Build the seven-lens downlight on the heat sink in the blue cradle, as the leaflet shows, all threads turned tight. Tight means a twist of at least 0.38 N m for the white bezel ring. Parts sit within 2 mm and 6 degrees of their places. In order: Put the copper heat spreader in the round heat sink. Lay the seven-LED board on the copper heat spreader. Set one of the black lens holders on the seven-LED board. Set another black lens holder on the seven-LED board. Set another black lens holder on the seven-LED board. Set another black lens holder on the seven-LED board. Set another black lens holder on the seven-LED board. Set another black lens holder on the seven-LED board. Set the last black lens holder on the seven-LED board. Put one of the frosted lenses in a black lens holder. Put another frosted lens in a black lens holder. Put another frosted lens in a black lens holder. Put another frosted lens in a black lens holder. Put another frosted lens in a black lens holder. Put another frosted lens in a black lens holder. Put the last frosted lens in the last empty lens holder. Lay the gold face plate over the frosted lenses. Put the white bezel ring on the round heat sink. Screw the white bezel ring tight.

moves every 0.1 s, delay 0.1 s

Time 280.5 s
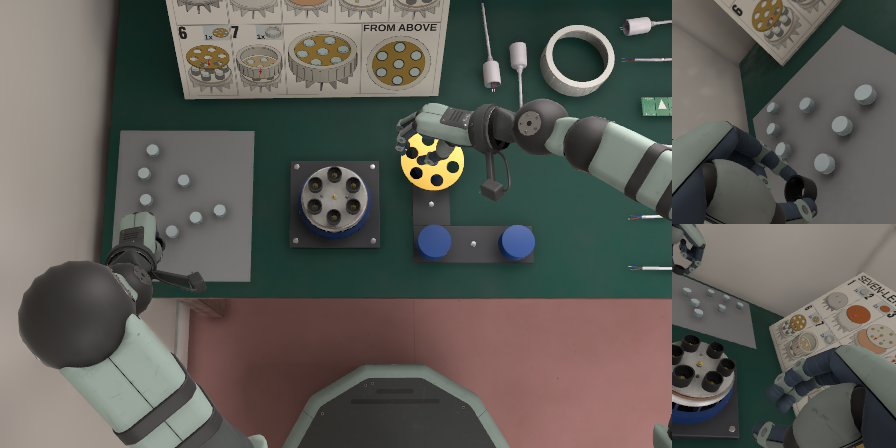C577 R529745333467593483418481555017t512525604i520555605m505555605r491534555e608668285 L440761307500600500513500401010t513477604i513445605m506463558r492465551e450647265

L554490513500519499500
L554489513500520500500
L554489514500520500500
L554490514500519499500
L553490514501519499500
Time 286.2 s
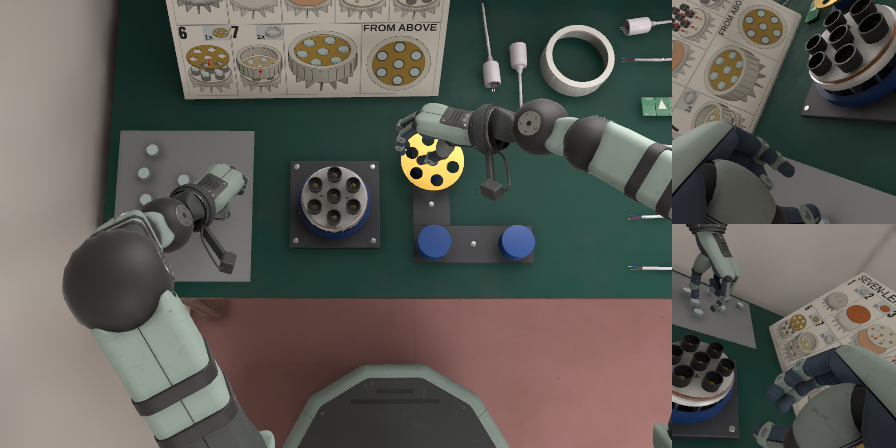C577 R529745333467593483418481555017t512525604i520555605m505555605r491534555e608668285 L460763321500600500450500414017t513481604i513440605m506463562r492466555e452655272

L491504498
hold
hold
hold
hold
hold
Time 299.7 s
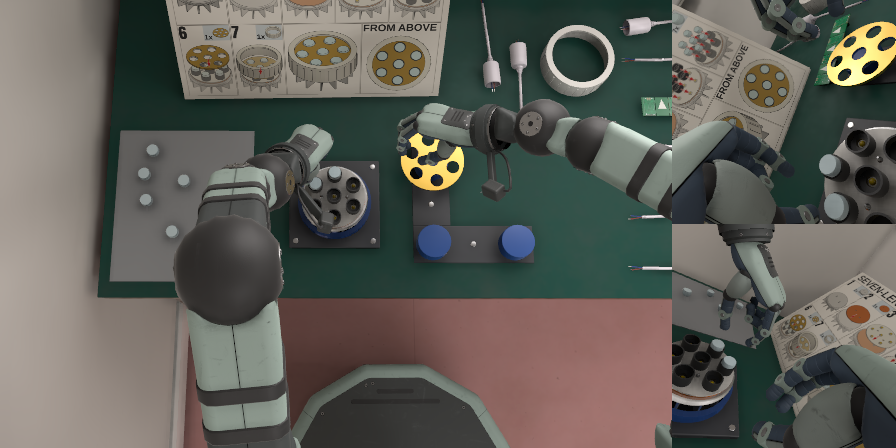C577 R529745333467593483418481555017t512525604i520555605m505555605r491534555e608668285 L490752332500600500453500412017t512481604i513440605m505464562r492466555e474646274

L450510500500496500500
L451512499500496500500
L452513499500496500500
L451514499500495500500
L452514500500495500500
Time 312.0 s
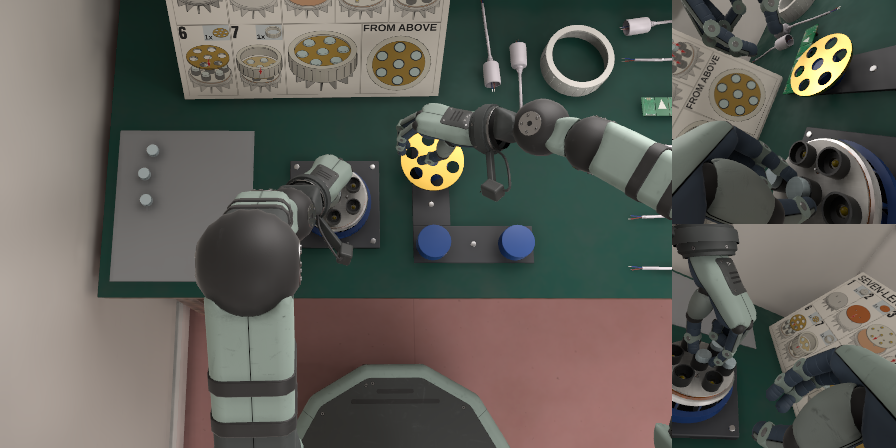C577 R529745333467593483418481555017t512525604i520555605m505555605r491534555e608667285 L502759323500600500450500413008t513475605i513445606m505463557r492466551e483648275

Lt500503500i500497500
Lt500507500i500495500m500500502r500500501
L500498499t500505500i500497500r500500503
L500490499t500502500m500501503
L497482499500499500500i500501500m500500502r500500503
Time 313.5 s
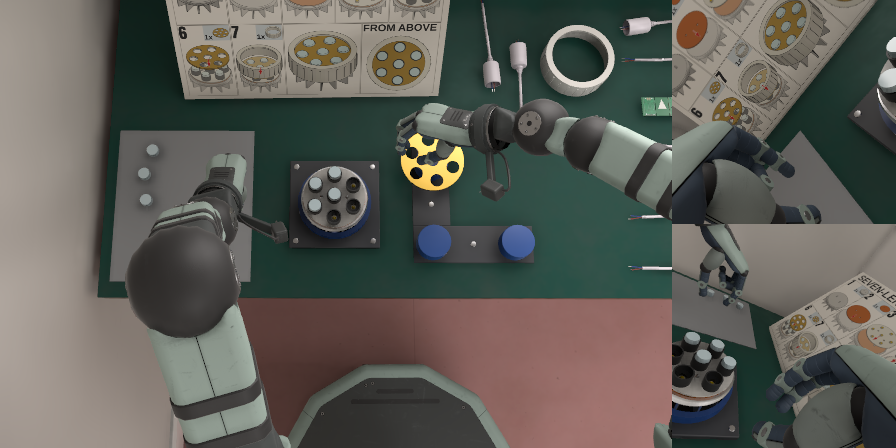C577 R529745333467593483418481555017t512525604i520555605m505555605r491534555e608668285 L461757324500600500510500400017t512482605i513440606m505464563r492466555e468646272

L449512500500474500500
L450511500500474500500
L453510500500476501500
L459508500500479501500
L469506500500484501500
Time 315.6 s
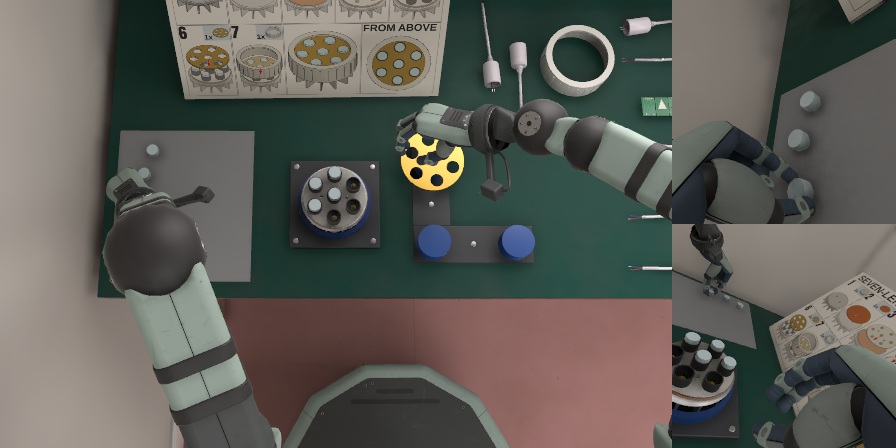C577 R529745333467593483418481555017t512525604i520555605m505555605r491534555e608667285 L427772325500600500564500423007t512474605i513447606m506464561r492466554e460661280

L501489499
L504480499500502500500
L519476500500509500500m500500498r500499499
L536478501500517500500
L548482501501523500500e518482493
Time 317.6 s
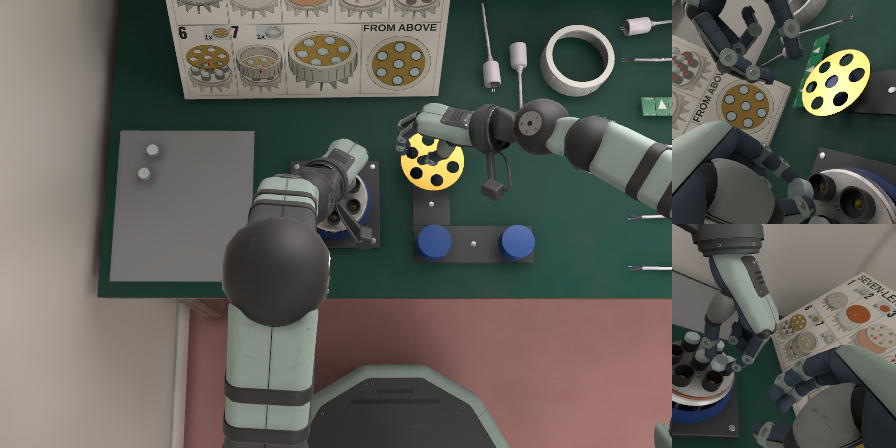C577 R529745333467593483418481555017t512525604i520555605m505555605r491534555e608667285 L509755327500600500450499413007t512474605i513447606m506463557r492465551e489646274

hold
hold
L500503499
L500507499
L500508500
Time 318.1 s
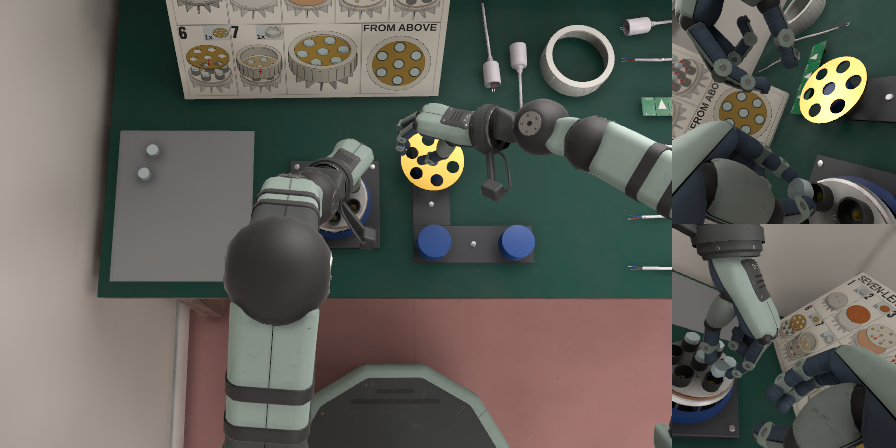C577 R529745333467593483418481555017t512525604i520555605m505555605r491534555e608667285 L509756327500600500449500414007t512474605i513447606m506463557r492465551e489647274

L500507500t501497499i500504499
L500505499t500499500i500501500
L500503498t500501500i500499500
L499501499500499500500
Lt500501500i500499500
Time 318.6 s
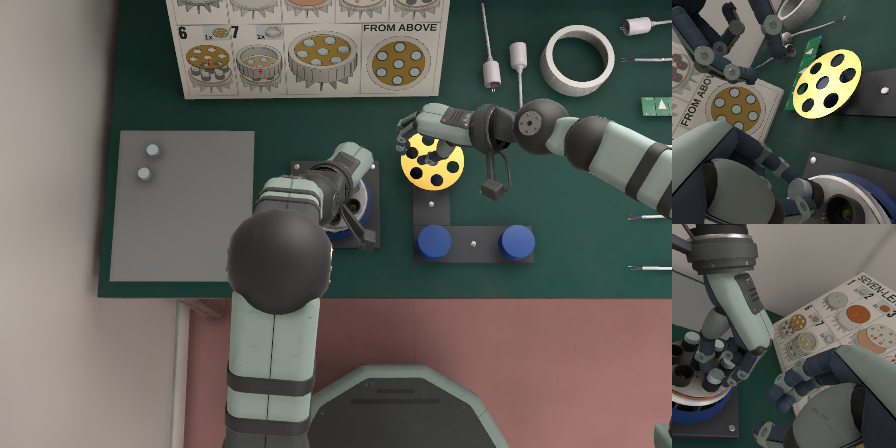C577 R529745333467593483418481555017t512525604i520555605m505555605r491534555e608667285 L509759327500600500450500414008t512476605i513446606m506464557r492465551e489649276

L500499499t500501500i500499500
Lt500503500i500497500
Lt500505500i500495500m500500502r500500501
L500498499r500501503
L499489499t501502499i500498499
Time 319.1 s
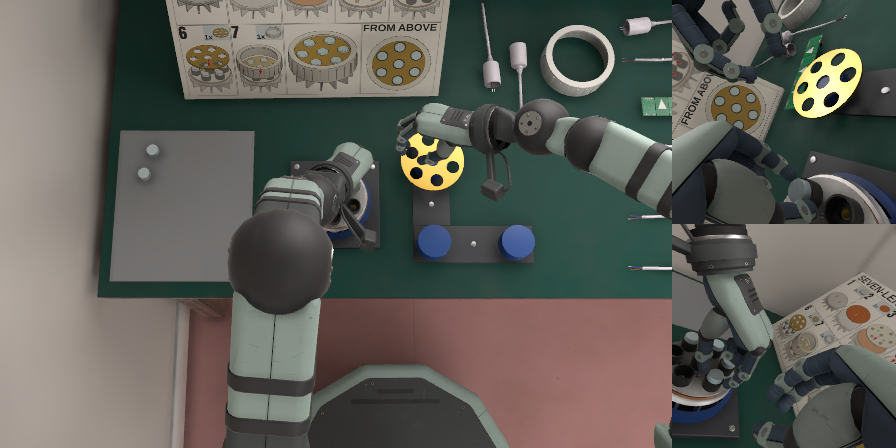C577 R529745333467593483418481555017t512525604i520555605m505555605r491534555e608667285 L509759327500600500450500413014t512479605i513442606m506464558r492465552e489649276

L496481500500499500500t501499499i500501499m500500502r500501502
L481482503500496500500t500501500i499499500m500500503r500500501
L464489507500493500500r500500501
L451496510500491500500i500499500
L446501512500490500500
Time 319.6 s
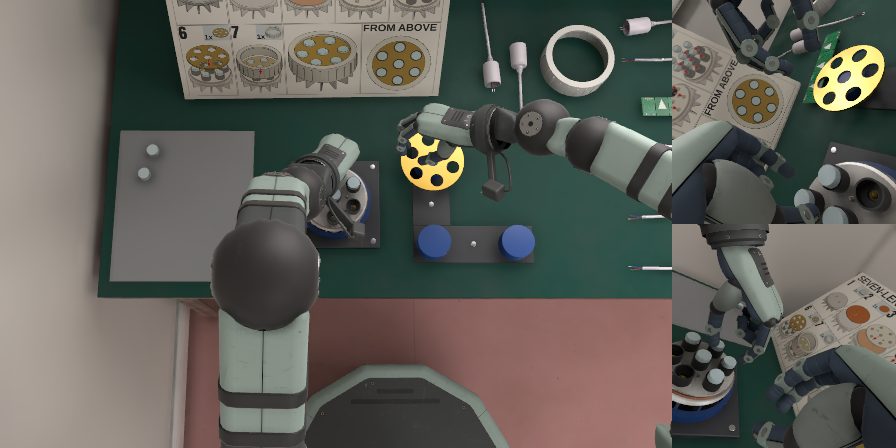C577 R529745333467593483418481555017t512525604i520555605m505555605r491534555e608668285 L499752330500600500456500410017t512481605i512440606m506464562r492466555e482645273

L445505511499488500500
L445507511500487501500
L446509511500486501500
L447511511500486500500
L446511511500485500500
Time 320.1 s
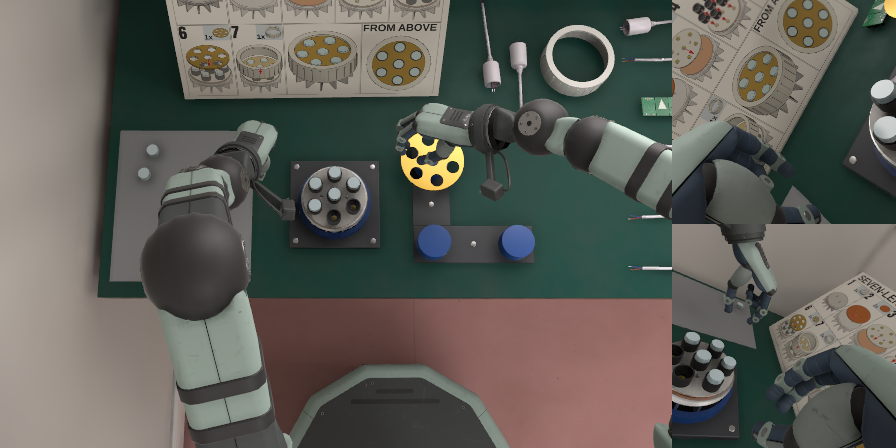C577 R529745333467593483418481555017t512525604i520555605m505555605r491534555e608667285 L470756336500600500478500402017t512482605i513440605m506464562r492466555e468650276

L446511511500485501500
L447511511500485501500
L448511510501486500500
L450510510501486500500
L455508509500487501500
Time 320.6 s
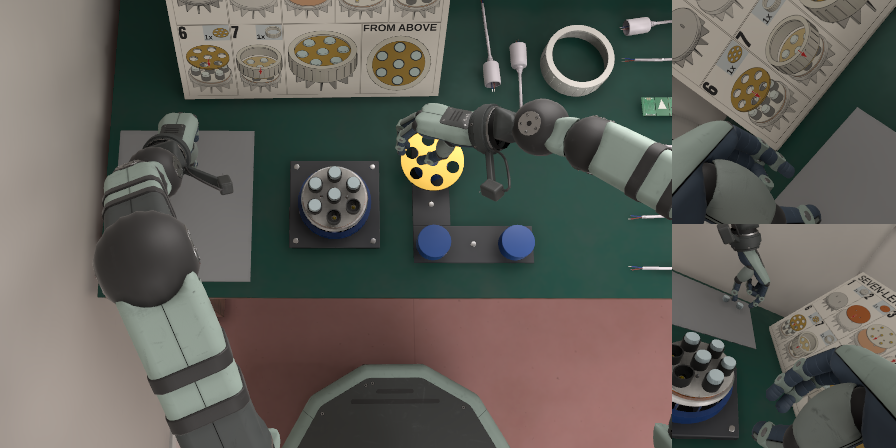C577 R529745333467593483418481555017t512525604i520555605m505555605r491534555e608667285 L442762343501600500504500400017t512482605i513440605m506464562r492466555e456660278

L466506507500490501500
L477504504501494500500
L488502501501497500500
hold
hold
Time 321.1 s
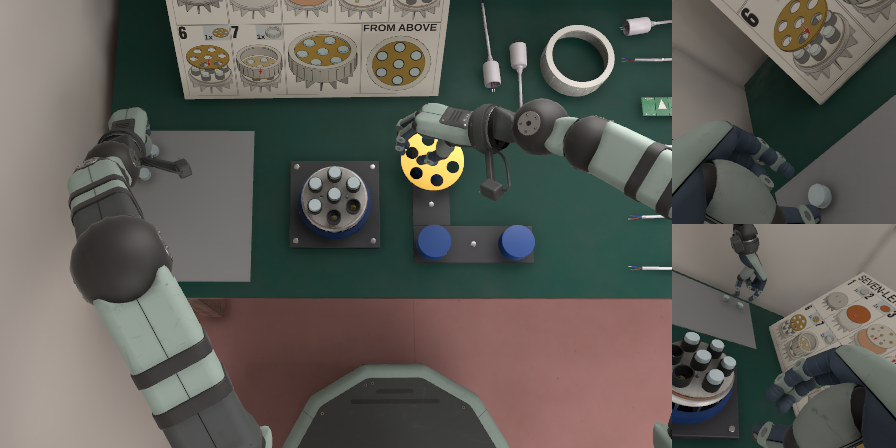C577 R529745333467593483418481555017t512525604i520555605m505555605r491534555e608667285 L428765346501600500517500401017t512482605i513440605m506464562r492466555e451665278

hold
hold
hold
L502498499
hold
hold
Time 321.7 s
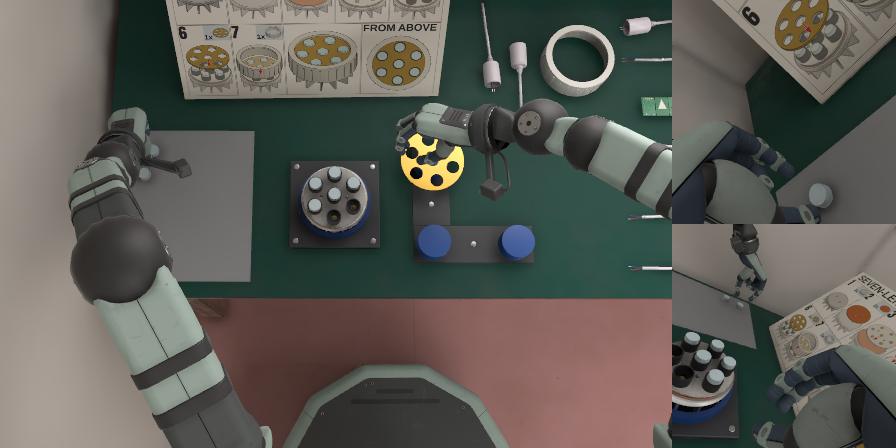C577 R529745333467593483418481555017t512525604i520555605m505555605r491534555e608667285 L429765346500600500517500401017t512482605i513440605m506464562r492466555e451665278

hold
L501507499
L501514499t500497500i500502500
L501517498t500493500i500505500
L501514499i500508500
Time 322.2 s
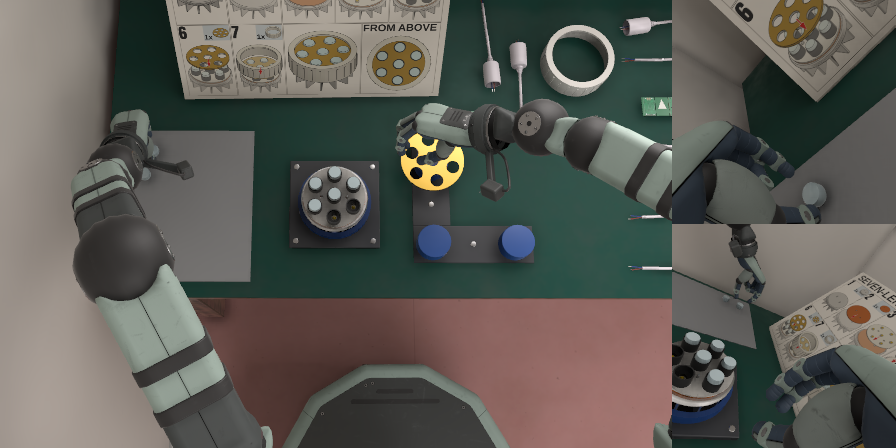C577 R529745333467593483418481555017t512525604i520555605m505555605r491534555e608667285 L429769346500600500517500401015t512480605i513441605m506464562r492466555e451668280

L501508499t500495500i500505500
Lt500495500i500505500
Lt500498499i500502499
Lt501496498i501505498m500500499r500500499
Lm500500498r500500498
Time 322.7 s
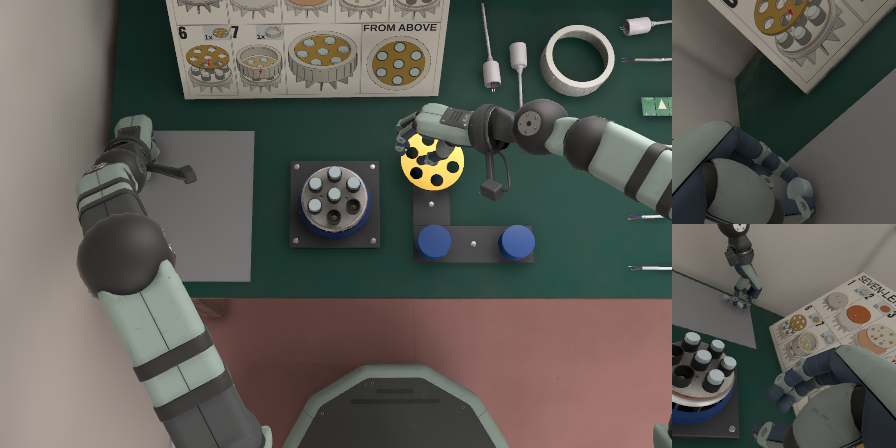C577 R529745333467593483418481555017t512525604i520555605m505555605r491534555e608667285 L429772346500600500517500401007t513475605i513447605m506464562r492466555e451670280

L501498499t501495499i501505499m500500497r500500497
L501489499t500494499
L504480498500501501500m500500498r500500498
L517476492500505500500
L532478486500509500500
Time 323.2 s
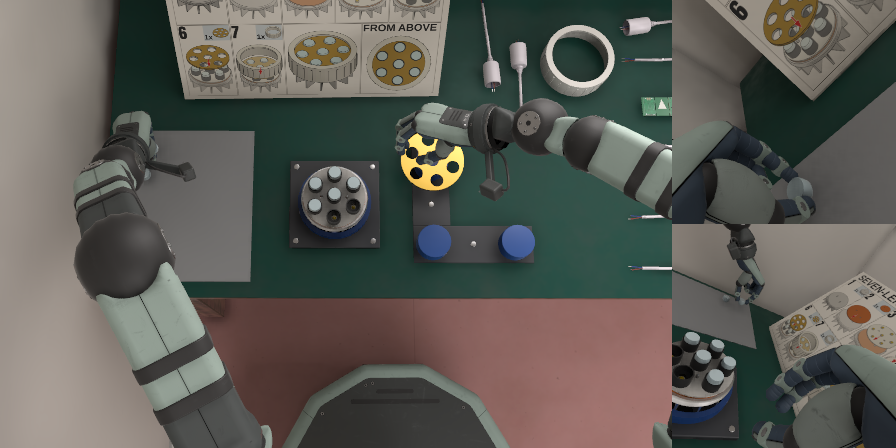C577 R529745333467593483418481555017t512525604i520555605m505555605r491534555e608667285 L432766344500600500514500401007t513474604i513447605m506463558r492466552e452664278

L543482482500513500500
L548486479499515500500
L550487478500516500500
L550488478500516500500
L550488478500516499500
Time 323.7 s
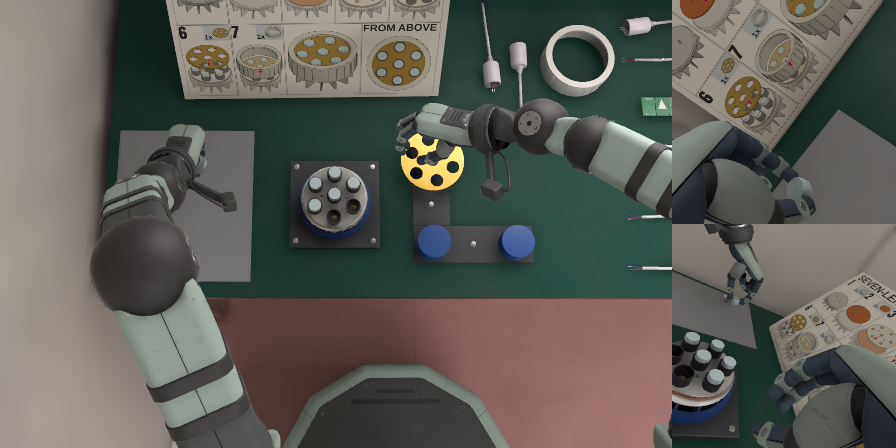C577 R529745333467593483418481555017t512525604i520555605m505555605r491534555e608668285 L456758334500600500488500401006t513474604i513447605m506463558r492466551e462651275

L550488478500516499500
L550488478500516500500
L550489479500515500500
L550493479499513500500
L549497478499512500500
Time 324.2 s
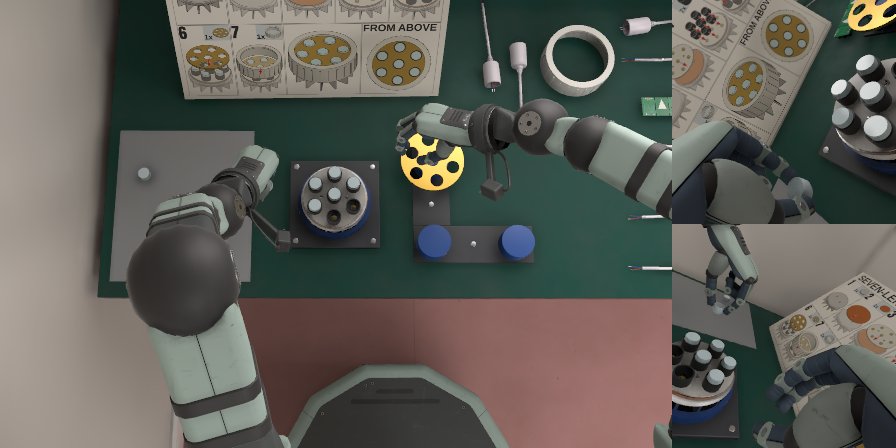C577 R529745333467593483418481555017t512525604i520555605m505555605r491534555e608668285 L482753323500600500462500408006t513474604i513447605m506463558r492466551e473643271

L546501479500510500500
L542503481500508499500
L532503485500505499500
L522502490500503499500
L511501495
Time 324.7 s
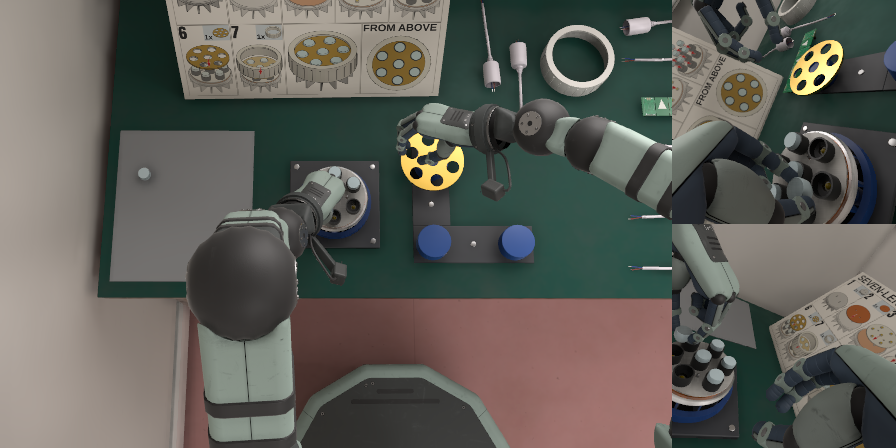C577 R529745333467593483418481555017t512525604i520555605m505555605r491534555e608668285 L501755315500600500451500413006t513474604i513447605m506463558r492466551e483642270

L504500497500501500500
hold
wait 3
L499500500
L498500500
hold
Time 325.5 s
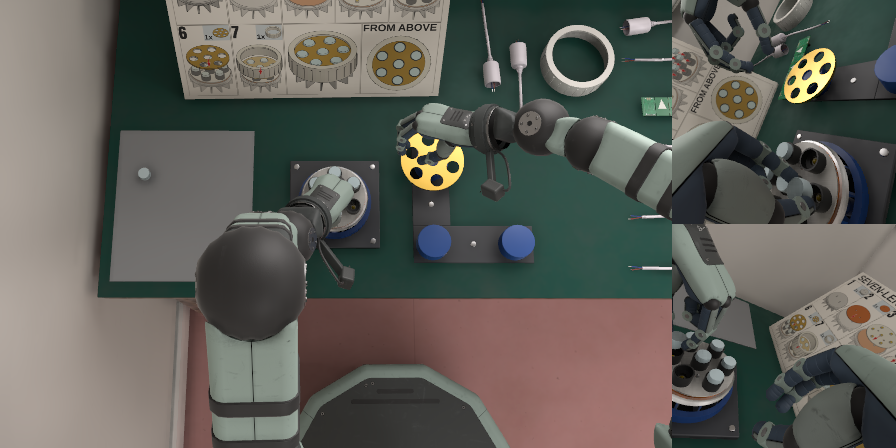C577 R529745333467593483418481555017t512525604i520555605m505555605r491534555e608668285 L502755314500600500450500413006t513474604i513447605m506463558r492466551e484642271

hold
Lt501496499m500500499r500499499
hold
L501501499
L501505499
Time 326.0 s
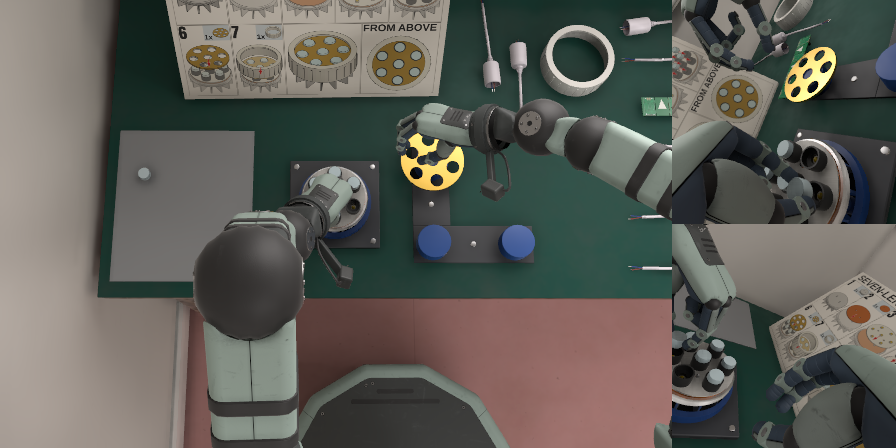C577 R529745333467593483418481555017t512525604i520555605m505555605r491534555e608668285 L501755314500600500450500413007t513475604i513447605m506463557r492465551e484642271

L501507499
L500507499
L500506500t500498500i500502500
L500504499t500499500i500500501
L500502499t500501500i500499500
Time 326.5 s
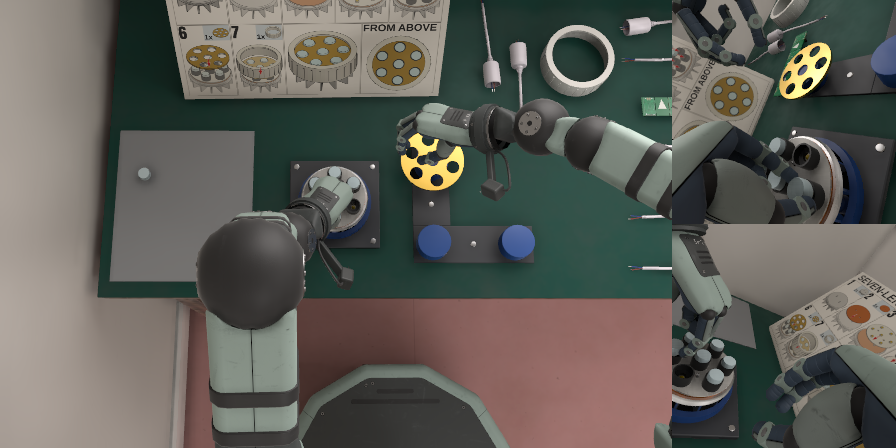C577 R529745333467593483418481555017t512525604i520555605m505555605r491534555e608668285 L502759315500600500450500413007t513475605i513447606m506463557r492465550e484645273

L500501499
Lt500501500i500499499
Lt500502500
Lt500504500i500496500
L500499499500499500500m500500501r500500501
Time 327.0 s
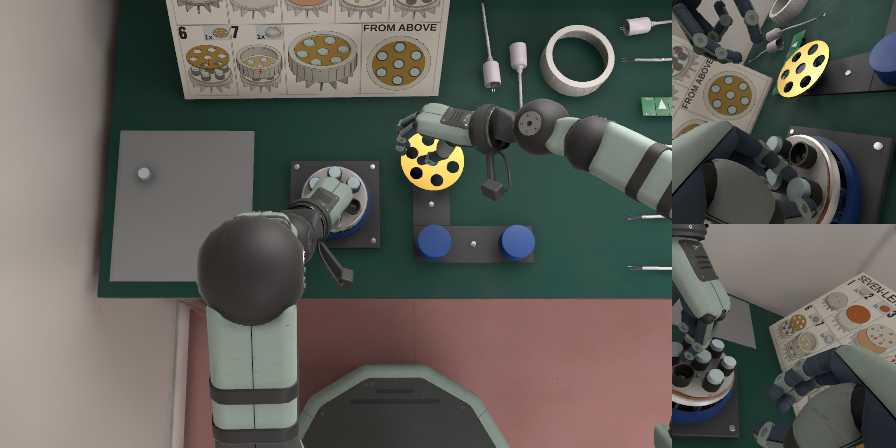C577 R529745333467593483418481555017t512525604i520555605m505555605r491534555e608668285 L502759315500600500450500414010t513477605i513445605m506463557r492465550e484646274

L500494499m500500502r500501503
L500485499m500500504r500501504
L491481501500498500500t500502500i499498500
L475484505500495500500r500500502
L460492510500492500500i500499500m499500501
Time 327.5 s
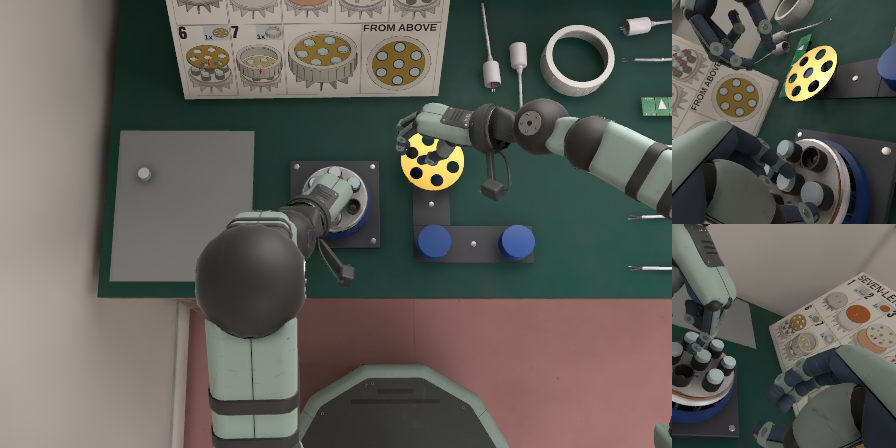C577 R529745333467593483418481555017t512525604i520555605m505555605r491534555e608668285 L499753315500600500452500412016t513481605i513441605m506464561r492466554e481641269

L451498513500490500500
L448503514500489500500m500500501
L448507513500487500500m500500501
L449509512500486501500
L449510512500486501500
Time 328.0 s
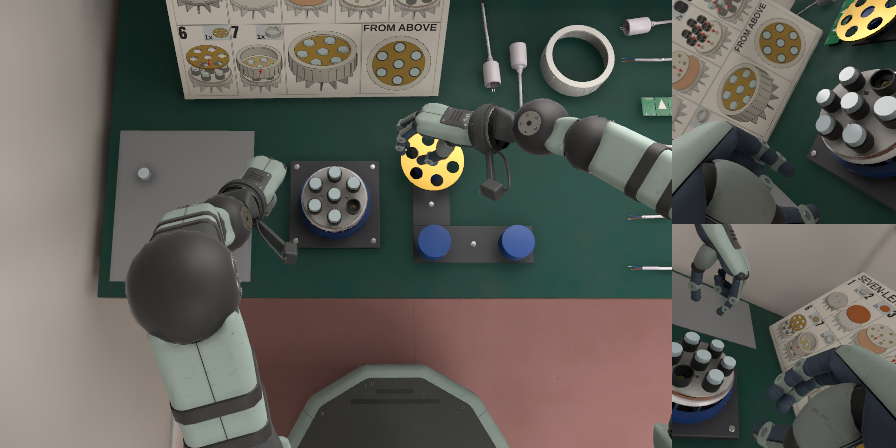C577 R529745333467593483418481555017t512525604i520555605m505555605r491534555e608668285 L473754322500600500471500404017t512481605i513440606m505464562r492466555e467645271

L449511513500486500500
L449511513500485500500
L449511513500485501500
L449510513501485501500
L452510512501486500500
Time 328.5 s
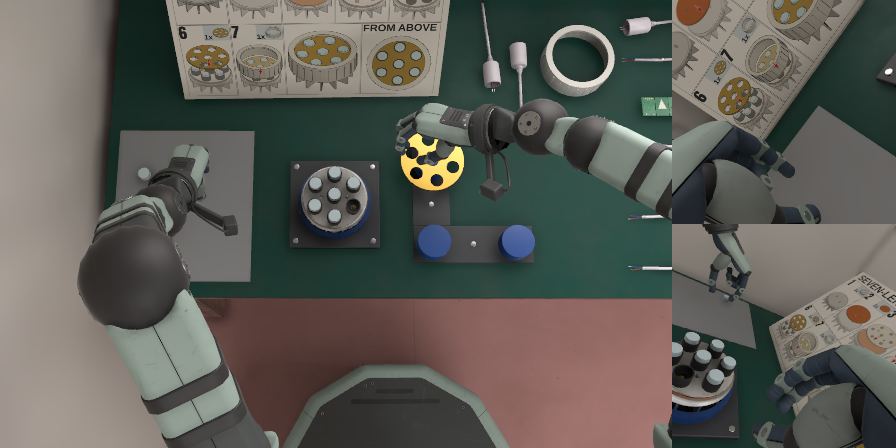C577 R529745333467593483418481555017t512525604i520555605m505555605r491534555e608668285 L446760330500600499497499400017t512481605i513440606m505464562r492466555e455653273

L455509511500487500500
L462507509500489501500
L473505507500492501500
L485502504501495501500
L495500501
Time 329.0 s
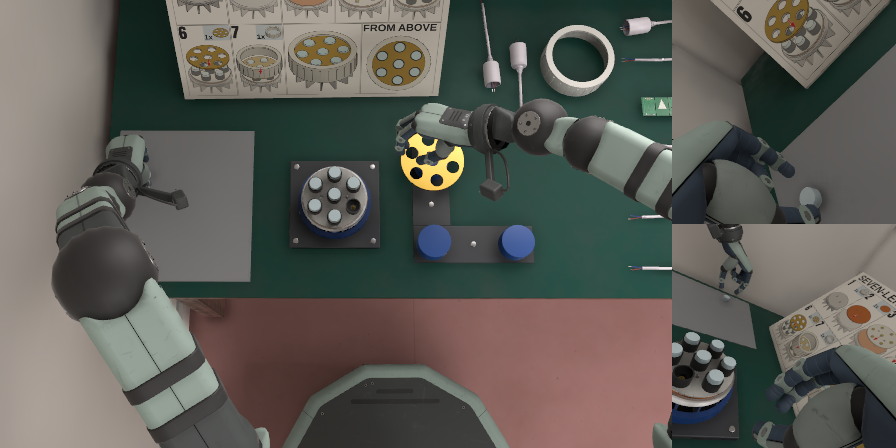C577 R529745333467593483418481555017t512525604i520555605m505555605r491534555e608667285 L427765335500600499516499401017t512481605i513440606m505464562r492466555e449661275

L500499499
hold
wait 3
L502498499
hold
hold
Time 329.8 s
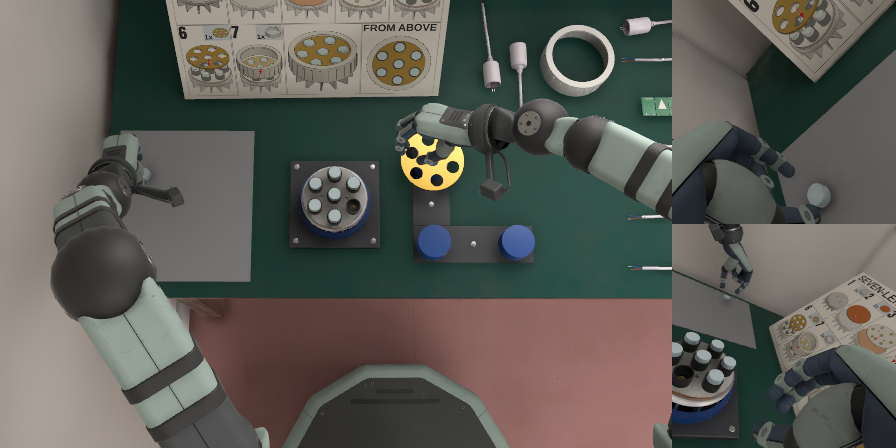C577 R529745333467593483418481555017t512525604i520555605m505555605r491534555e608667285 L426765335500600500517500401017t512481605i513440606m505464562r492466555e449660275

hold
L501507499
L500515500t500498500i499502500
L499517500t500494500i500506500
L500515500t500491500i500509500
L501508499t500495500i500506500
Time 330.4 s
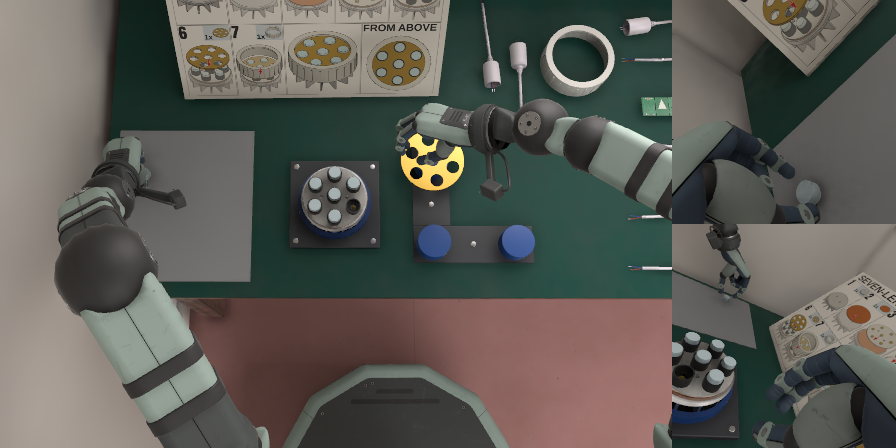C577 R529745333467593483418481555017t512525604i520555605m505555605r491534555e608668285 L426770336500600500517500401012t513478605i513444606m505464562r492466555e448666277

L501502499500500500500t500495500i500506500
Lt501497499i501504499m500500499
Lt501496498i501505498m500500498r500500498
Lm500500497
L501498499r500500498
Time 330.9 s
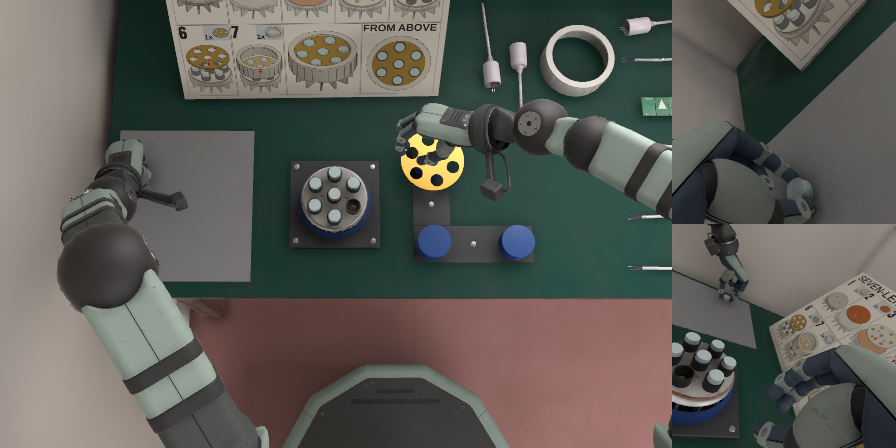C577 R529745333467593483418481555017t512525604i520555605m505555605r491534555e608667285 L426772336500600500517500401007t513475604i513448605m505463561r492466554e448667277

L501489499t500496499m500500497r500500498
L503481499500501500500
L516477496500504500500
L530478493500508500500
L542481491500511500500
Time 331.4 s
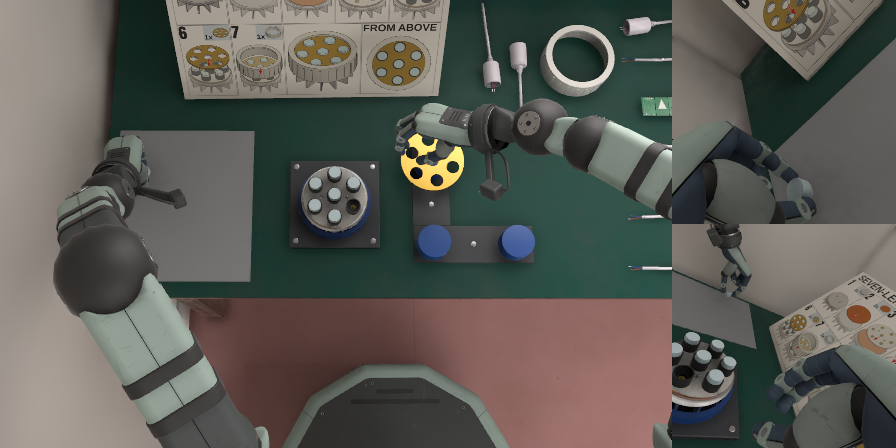C577 R529745333467593483418481555017t512525604i520555605m505555605r491534555e608667285 L430765335500600500513500401007t513475604i513448605m505463558r492466552e451659275

L548486490500513500500
L550488490500514500500
L550488489500514500500
L550488489500514499500
L551488489500514499500
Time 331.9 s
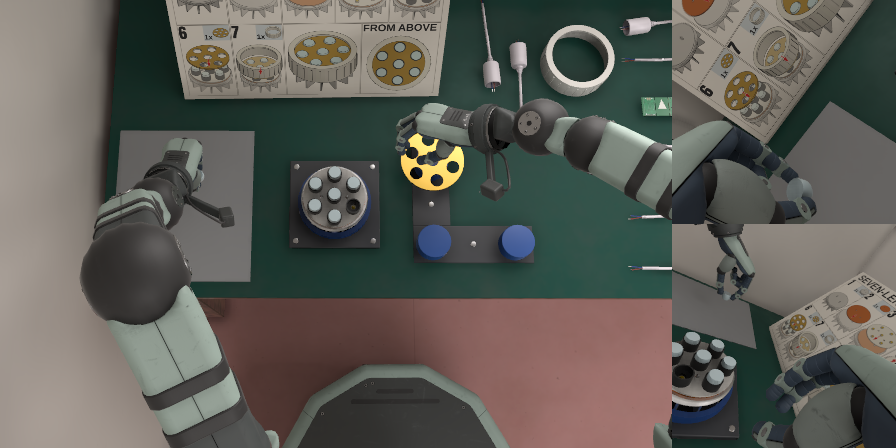C577 R529745333467593483418481555017t512525604i520555605m505555605r491534555e608668285 L455758330499600500490500401007t513475604i513448605m505463558r492466552e462649273

L551488489500514500500
L550489489500514500500
L550491489500513500500
L550494489500512500500
L551497489500511499500e531497501
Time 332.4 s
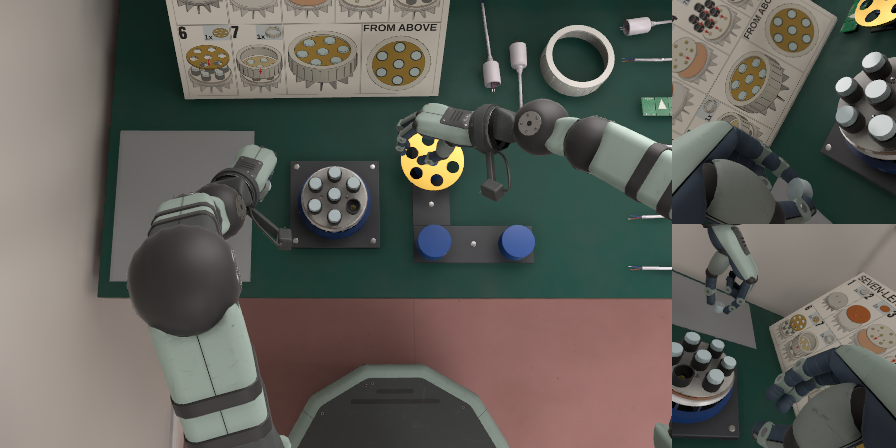C577 R529745333467593483418481555017t512525604i520555605m505555605r491534555e608668285 L481753324499600500465500406007t513475604i513448605m505463558r492466552e475643271

L550501489500509499500e532501502
L547503490500508500500e529502502
L541503491500507500500
L531502493500505500500
L521502494500504499500
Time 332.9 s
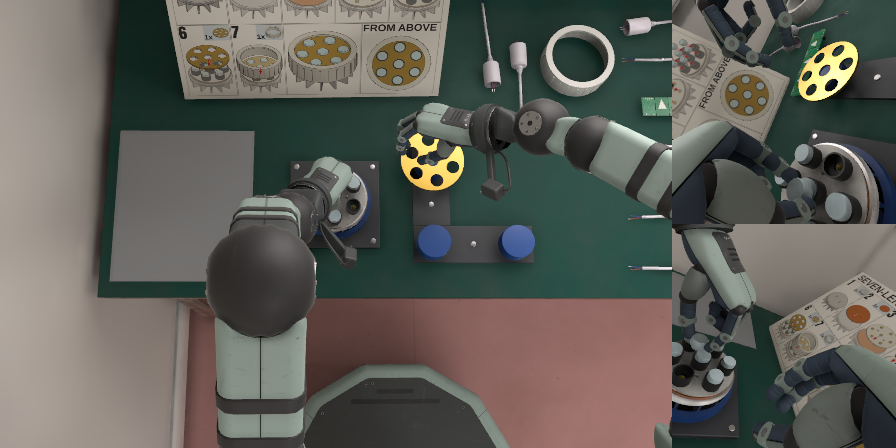C577 R529745333467593483418481555017t512525604i520555605m505555605r491534555e608667285 L505754320500600500452500413007t513475604i513448605m505463558r492466552e489643271

L511500496
hold
hold
hold
hold
hold
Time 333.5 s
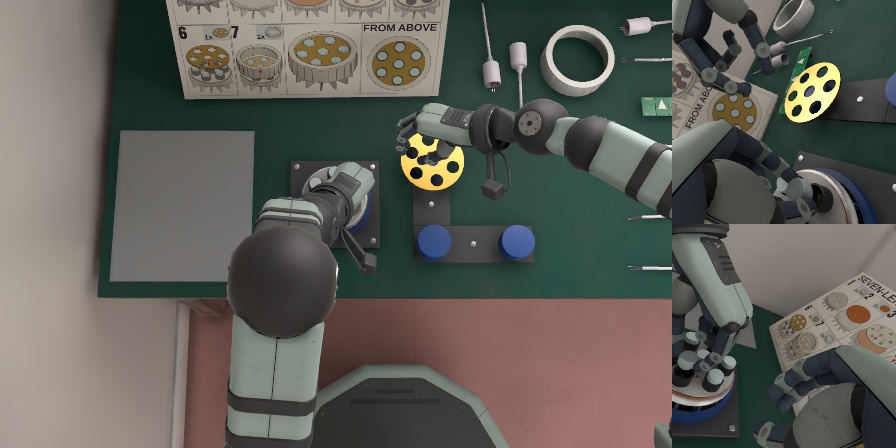C577 R529745333467593483418481555017t512525604i520555605m505555605r491534555e608668285 L509755319500600500449500414007t513475604i513448605m505463558r492466552e490643271

L499500500
L498500500
hold
hold
hold
R504506500503500496500 L501504499
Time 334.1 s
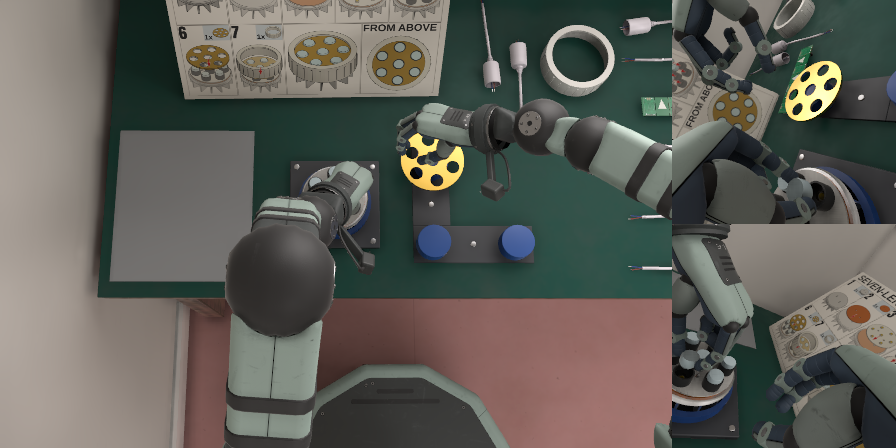C577 R529745333467593483418481555017t512525604i520555605m505555605r491534555e608668285 L509755319500600500449500414007t513475604i513448605m505463558r492466552e490643271

R509513501507499492500 L502508499
R512518503510499489500 L501509500
R514522503511499487500e491498501 L500507500t500497499i500503499
R516524503512500486500e490500502 L499505499t500499500i500501500
R516523503511499486500 L500503498t500501500i500499500
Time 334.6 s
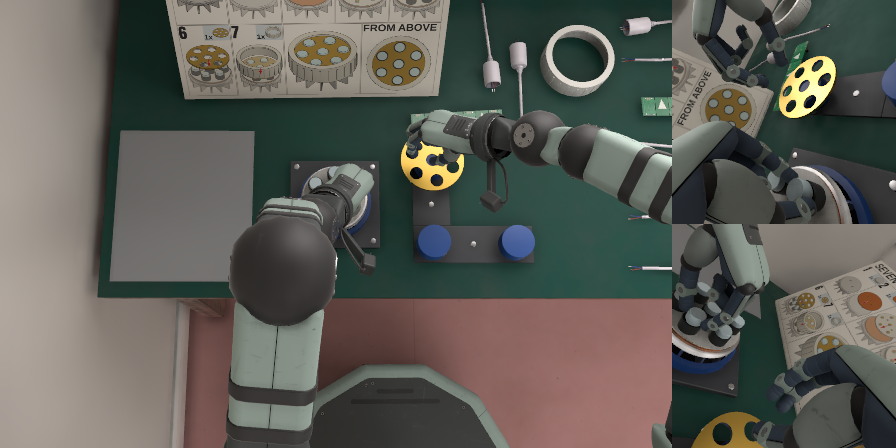C577 R536755335486599499415489551017t512525604i520555605m505555605r491534555e604666285 L509759319500600500449500414008t513476604i513448605m505463558r492466552e490647274

R513518503509499489500 L500501499500499501500
R509514502507500492500 L500500499t500501500i500499500
R505508500504500495500 L500499499500500500500t500501500i500499500
Lt500503500i500497500
R500499499 Li500497500
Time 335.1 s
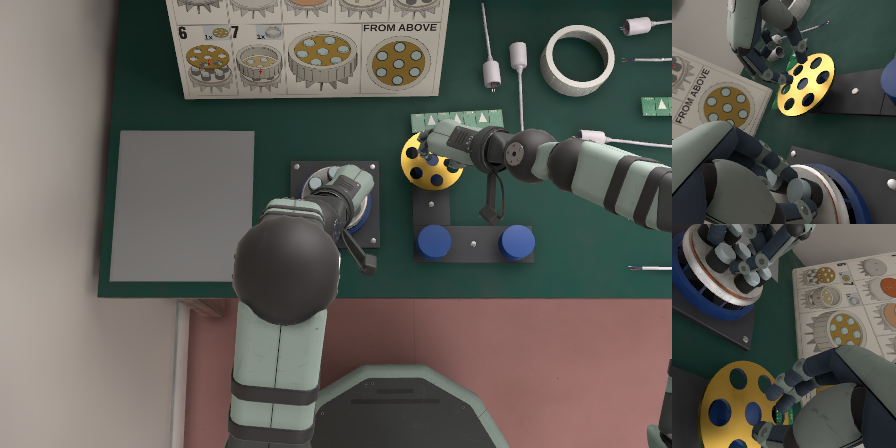C577 R541762337499600510413494549017t512525604i520555605m505555605r491534555e600665286 L509759319500600500450500413011t513478604i513445605m505463558r492466552e490647274

L500498499i500496500m500500502r500500502
L500490499m500501503r500500503
L498480499500499500500
L485475496500497499500m500500502r500500502
L469475493500494497500
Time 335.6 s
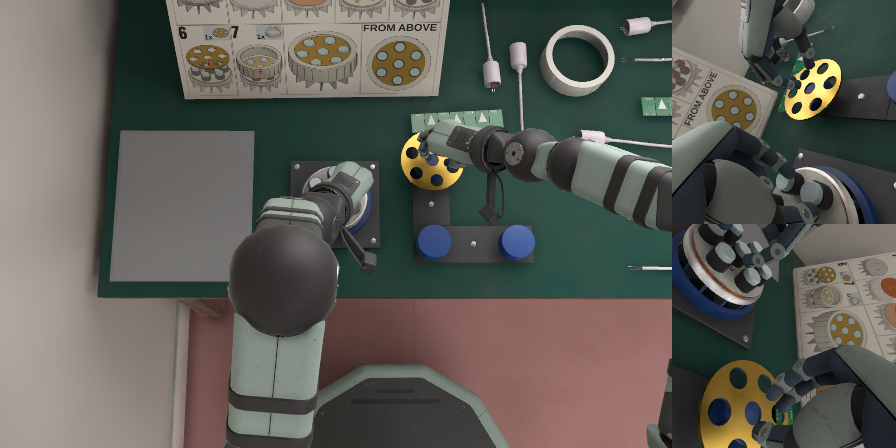C577 R541762337499600510413494549017t512525604i520555605m505555605r491534555e600665285 L507753319500600500451500413014t513480604i513442605m505464561r492466555e489642269

L455480491500492496500m500499501
L449484490500491495500m500499501
L446485490500491495500
L447485490500491496500
L451486490500491496500
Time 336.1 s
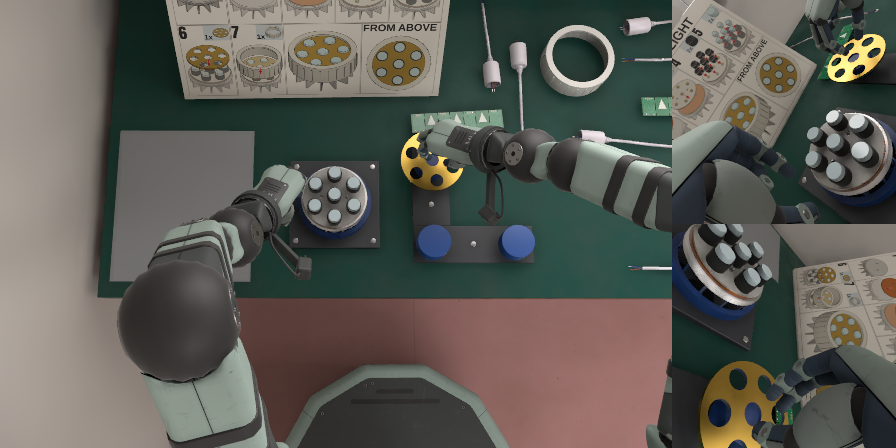C577 R541762337499600510413494549017t512525604i520555605m505555605r491534555e600665286 L481743314509600501466504406015t513480604i513441605m505463562r492466555e467636260

L456487490500492496500
L466490492500494497500
L477493495500496499500
L488496498500498500500
hold
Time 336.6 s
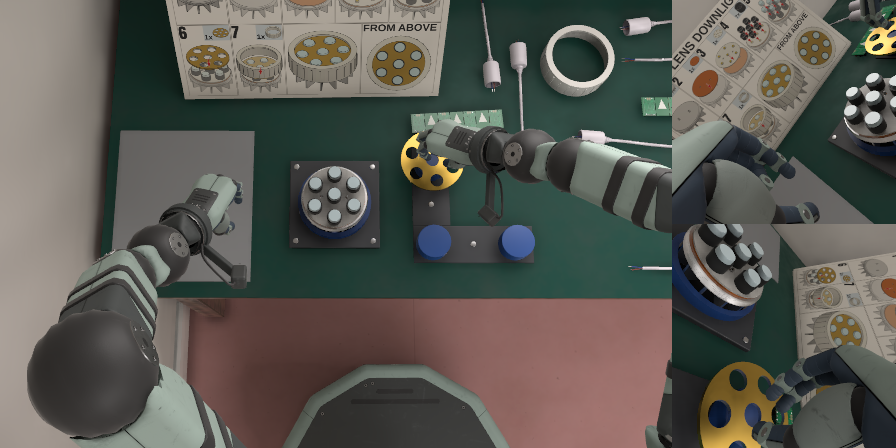C577 R541762337499600510413494549017t512525604i520555605m505555605r491534555e600665286 L465739311513599502475505403015t513480604i513441605m505463562r492466555e456634252

hold
hold
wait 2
L502499498
hold
hold
